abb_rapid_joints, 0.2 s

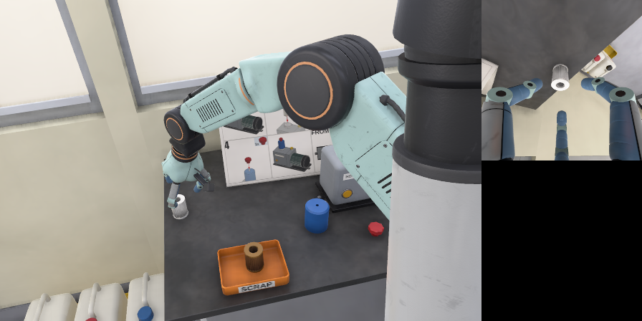R joints -29 37 75 -8 36 -56, 585 338 851, 33 19 -93, -3 98 19, 70, tips 0 -43 147, 37 21 146, -37 22 147. Torso joints 164. Base. Camera -129 333 1408, 80 -18 -57, -28 -96 -8
MoveAbsJ [-29.4,37.4,75.0,-8.0,35.8,-56.2], vmax, fine, tool0;
g_MoveTo 70.0;
Set_thumb [0.0,-42.8,146.6];
Set_index [37.4,21.2,146.2];
Set_middle [-37.4,21.6,146.9];
Set_torso [163.5];
Set_base [0.0,0.0,0.0];

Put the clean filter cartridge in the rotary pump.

MoveAbsJ [-29.5,41.9,68.6,-8.4,36.9,-55.0], vmax, fine, tool0;
g_MoveTo 70.2;
Set_thumb [0.0,-43.6,146.6];
Set_index [37.6,21.2,146.2];
Set_middle [-37.3,21.5,147.0];
Set_base [0.0,0.2,0.0];
